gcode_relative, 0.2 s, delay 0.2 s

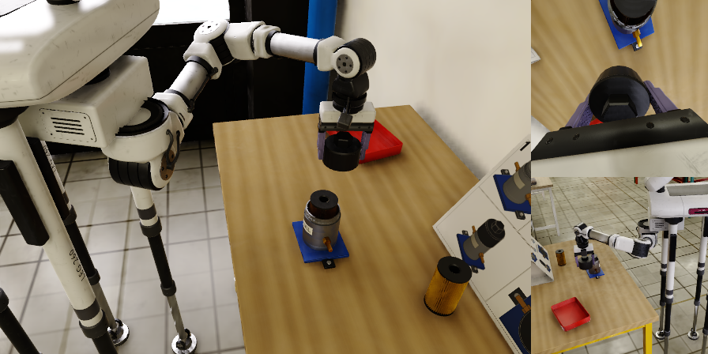R 626 184 991, 0 -1 -100, -98 -19 0, 82. Base. Camera 608 -594 1535, -15 76 -63, 98 20 0

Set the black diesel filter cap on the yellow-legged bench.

G91 G1 X0.3 Y2.1 Z-35.1 A-0.1 B0.2 C2.6 S68.6
